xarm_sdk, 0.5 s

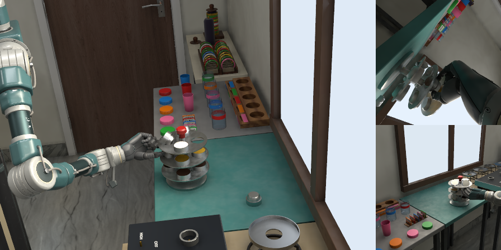R 469 -219 918, 82 -57 5, 57 82 1, 21, tips 14 22 124, 15 72 125, 6 44 67, -10 41 59, -21 40 54. Base. Camera 125 -1631 1745, 26 85 -46, 94 -34 -9
arm.set_servo_cartesian([469.0, -218.9, 918.1, 6.4, 87.3, -28.3])
arm.set_gripper_position(190)
arm.move_thumb(13.6, 21.7, 124.0)
arm.move_index(14.8, 71.9, 125.3)
arm.move_middle(6.5, 44.4, 66.7)
arm.move_ring(-9.6, 40.8, 59.3)
arm.move_little(-21.2, 40.2, 54.2)
base.move(0.0, 0.0, 0.0)

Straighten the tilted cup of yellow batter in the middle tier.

arm.set_servo_cartesian([470.0, -219.3, 921.6, 4.9, 88.7, -29.8])
arm.set_gripper_position(58)
arm.move_thumb(16.7, 26.7, 123.0)
arm.move_index(15.8, 66.6, 124.6)
arm.move_middle(6.5, 43.9, 67.1)
arm.move_ring(-10.6, 41.8, 58.3)
arm.move_little(-21.2, 40.2, 53.2)
